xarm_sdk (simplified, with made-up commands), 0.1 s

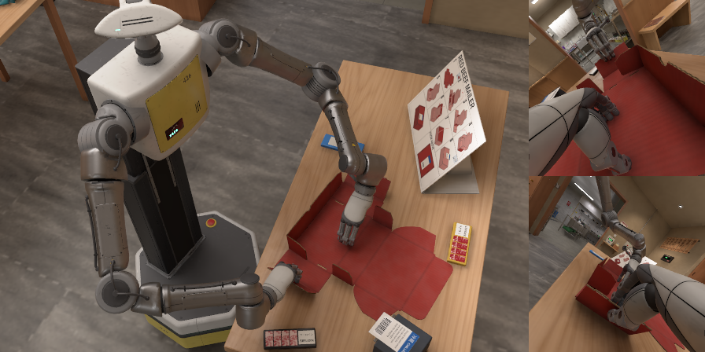R 548 -111 57, 1 47 -88, 1 88 47, 2, tips 17 38 134, 25 56 135, 6 58 135, -11 58 132. L 602 162 17, 1 -1 -100, -13 99 -1, 75, tips 11 -4 133, 24 -96 135, 6 -95 134, -11 -97 131. Base. Camera 1035 -786 1592, -39 49 -78, 82 57 -5
right.set_servo_cartesian([548.3, -111.3, 57.1, 151.9, 0.2, 179.0])
right.set_gripper_position(20)
right.move_thumb(16.5, 38.3, 134.2)
right.move_index(24.7, 56.2, 135.5)
right.move_middle(6.4, 57.7, 135.5)
right.move_ring(-10.9, 57.9, 131.6)
left.set_servo_cartesian([602.1, 161.7, 17.4, -179.6, 0.4, -172.7])
left.set_gripper_position(618)
left.move_thumb(11.0, -4.0, 133.2)
left.move_index(24.5, -96.2, 134.9)
left.move_middle(5.9, -95.0, 134.3)
left.move_ring(-11.2, -97.2, 131.1)
base.move(0.0, 0.0, 0.0)

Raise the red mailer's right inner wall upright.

right.set_servo_cartesian([549.8, -109.1, 61.1, 153.6, 0.2, 179.1])
right.set_gripper_position(0)
right.move_thumb(17.0, 46.1, 131.7)
right.move_index(24.2, 52.3, 133.5)
right.move_middle(6.4, 56.7, 134.0)
right.move_ring(-10.9, 52.6, 131.6)
left.set_servo_cartesian([598.4, 163.2, 1.0, -180.0, -0.2, -173.0])
left.set_gripper_position(602)
left.move_thumb(11.2, -6.0, 133.5)
left.move_index(24.7, -95.1, 135.8)
left.move_middle(6.2, -96.0, 135.2)
left.move_ring(-11.3, -97.0, 131.1)
